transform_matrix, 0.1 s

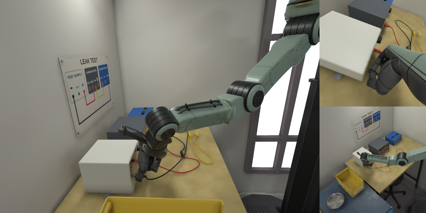R 716 360 40, 32 25 -91, 1 -96 -26, 0, tips 23 43 129, 25 66 131, 8 54 76, -14 51 67. Camera 567 820 457, 14 -94 -32, -99 -13 -5
matrix: 0.948 0.005 0.317 0.716 -0.078 -0.965 0.250 0.360 0.307 -0.262 -0.915 0.040; gripper: 0.000; thumb: 0.023 0.043 0.129; index: 0.025 0.066 0.131; middle: 0.008 0.054 0.076; ring: -0.014 0.051 0.067

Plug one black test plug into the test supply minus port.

matrix: 0.948 0.009 0.317 0.726 -0.075 -0.965 0.253 0.363 0.308 -0.264 -0.914 0.041; thumb: 0.025 0.059 0.120; index: 0.028 0.051 0.121; middle: 0.009 0.054 0.076; ring: -0.013 0.051 0.067
